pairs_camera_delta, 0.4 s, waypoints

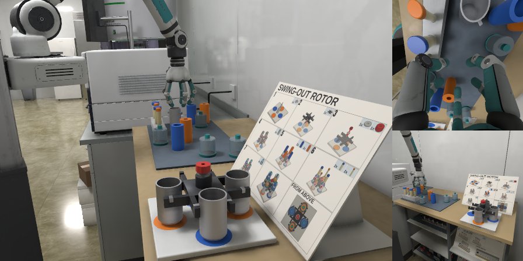R -71 -119 1305, 3 96 26, 89 9 -45, 63, tips 0 -40 146, 38 -12 147, 23 31 146, -23 32 147, -37 -12 147. Base. Camera 376, -3 -96 -27

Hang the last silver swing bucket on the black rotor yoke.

position x=-30 y=-13 z=+133 rotation rx=+0.6 ry=+2.2 rz=+0.6 grip=+1 thumb thumb_x=+0 thumb_y=+0 thumb_z=+0 index index_x=+0 index_y=+0 index_z=+0 middle middle_x=+0 middle_y=+0 middle_z=+0 ring ring_x=+0 ring_y=+0 ring_z=+0 little little_x=+0 little_y=+0 little_z=+0
